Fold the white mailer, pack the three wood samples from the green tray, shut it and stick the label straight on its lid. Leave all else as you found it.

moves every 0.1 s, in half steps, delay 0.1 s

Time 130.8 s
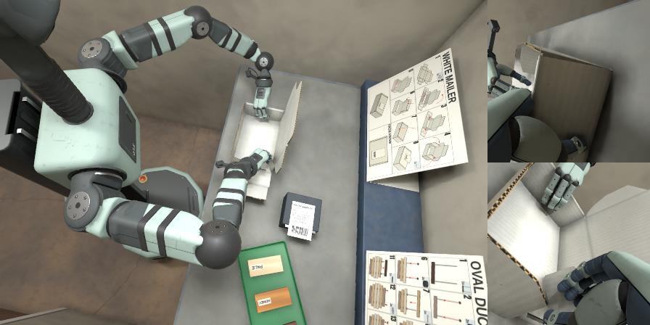C568 R524724339526596507561478576022t513522604i517557605m503557605r490557602e490637261 L530731394534592479541505591003t513467603i518450605m502452605r489453602e471650422

R510500516508528501500
R510498514508528501500
R508500513506526501500
R507500509504516501500
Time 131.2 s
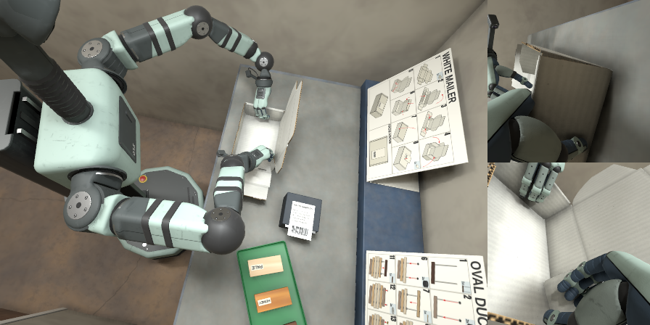C568 R526724342526596507575475561022t513522604i517557605m503557605r490557602e492638268 L530731394534592479541505591003t513467603i518450605m502452605r489453602e471649422

R500492502r499502500
R489460490
R479428481500498500500t500499500i500501500m500501500r499503500e481454467
R478434474502490502500r500502500
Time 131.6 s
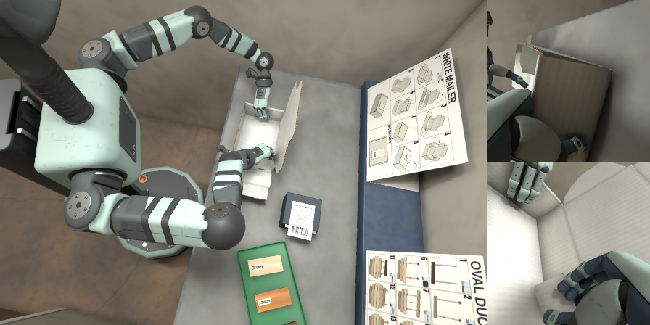C568 R524717341527596507577474559023t513522604i517557605m503557605r489559602e491633266 L530731394534592479541505591003t513467603i518450605m502452605r489453602e471649422

R480458471502482502500t500498500i500502500m500502500
R486474470502478502500i500502500
R486476470504476503500
R488482470504476503500t500498500i500502500m500502500r500501500
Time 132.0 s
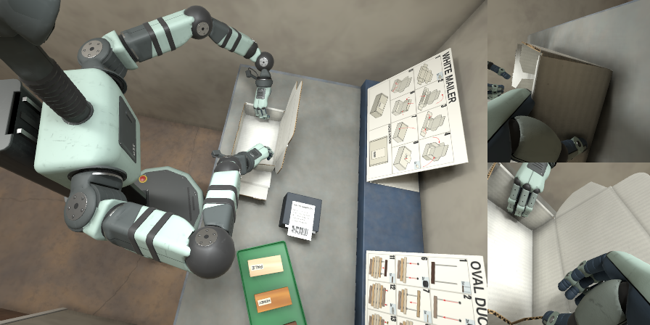C568 R521710335523596512568475569026t513520604i517559605m503559605r489560602e485631252 L530731394534592479541505591003t513467603i518450605m502452605r489453602e471649422

R490486470504476501500
R490488472504474501500t500497500i500502500m500503500r500502500
R488488472506474503500t500498500m500501500
R488488470506476503500t500497500i500503500m500503500r500502500
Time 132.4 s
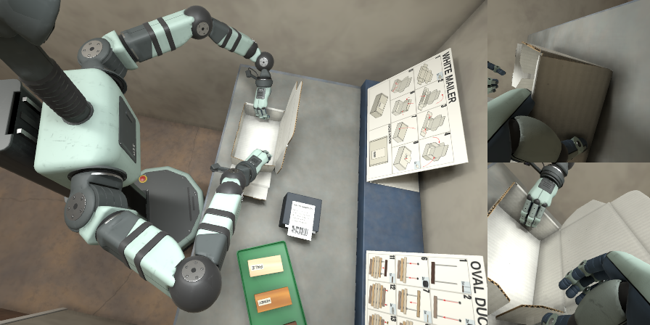C568 R519707330520596519555473579031t513517604i517561605m503561605r489562602e479633240 L530731394534592479541505591003t513467603i518450605m502452605r489453602e471649422

R491488468504476501500t500499500i500501500m500501500
R491488468504476501500t500497500i500503500m500503500r500503500
R489490466506476501500t500498500i500501500m500501500r500501500
R490492462508476501500t500497500i500503500m500503500r500503500
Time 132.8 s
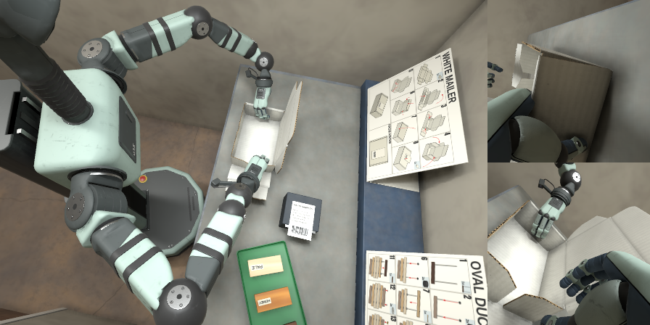C568 R517705323515595526540470587036t512515604i517564605m503564606r489564602e473635231 L530731394534592479541505591003t513467603i518450605m502452605r489453602e471650422

R488494458510478500500t500499500i500501500m500501500r500501500
R487494453510478500500t500497500i500503500m500503500r500503500
R487496450512478500500t500499500i500501500m500501500r500501500
R484502431521482497500t500498500i500502500m500502500r500502500 Lt501473486i499517493m502510495r500501500
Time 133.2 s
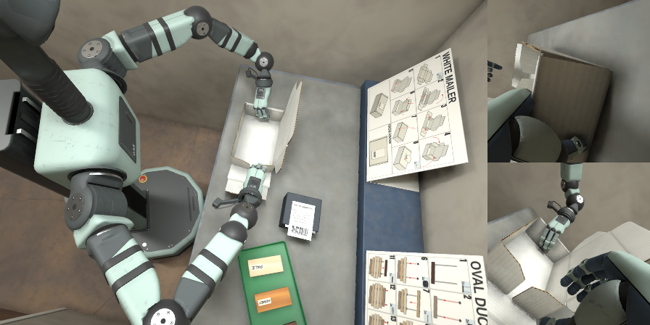C568 R514704314511593535526463589041t512513604i518566605m503566606r489567602e465639223 L530731394534592479541505591003t512467603i518450605m502452605r489453602e471650422

R481510412529486494500t500498500
R480514416529492492500
R486514435523496493500
R490512448521498497500
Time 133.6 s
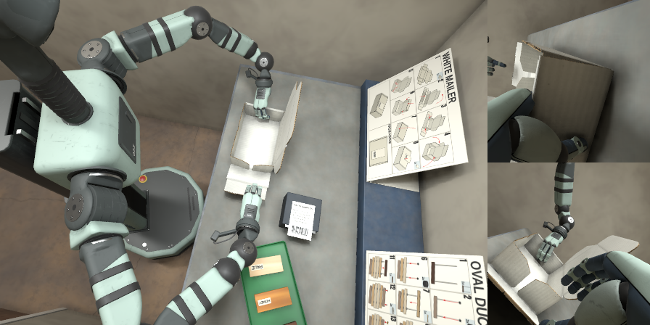C568 R511706298512584553517445582044t512511604i518567605m503567606r489568602e451650213 L530731393534592479541505591003t513467603i518450605m505452605r489452602e471650422

R491512454518500499500 L498504502498500500500
R492508471512500498500
hold
hold
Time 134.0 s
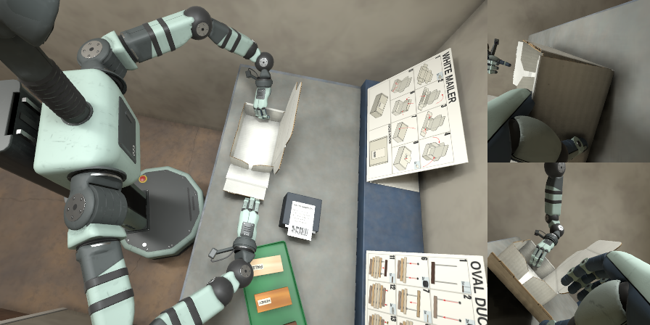C568 R510707292514578561516438576044t512511604i518567605m503567606r489568602e447653212 L530731394534591479541506591003t513467603i518450605m505452605r489452602e471650422

hold
hold
Lt502473485r500502499
R499498504
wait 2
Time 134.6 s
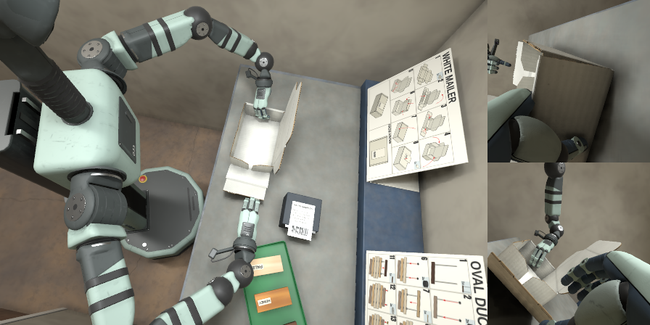C568 R510707292513578561516438577044t512511604i518567605m503567606r489568602e447653212 L530731394534591479541506591003t513467603i518450605m505452605r489453602e471650422

hold
R479532505500506500500t500497500i500503500m500503500r501503500
R462568510500510500500t500496500i500504500m500504500r501504500
R471590518i500504500e534516515
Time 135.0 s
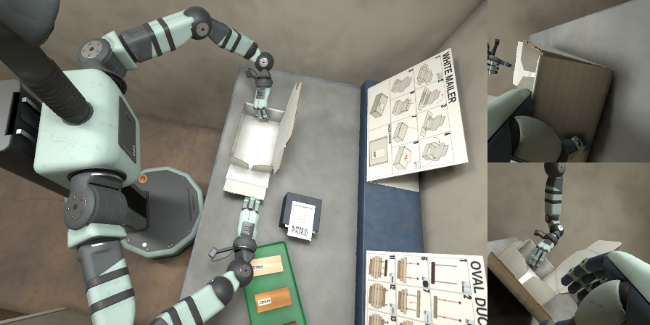C568 R508712293515578560519438576047t512510604i518569605m503569606r490569602e447655212 L530731394534591478541506591003t513467603i518450605m505452605r489452602e471650422

R494588527t501499500i500501500m500501500r500501500
R508552544t501498500i500502500m500502500r500502500
R512508554
R511470550498500500500t500496500i500504500m500505500r500505500
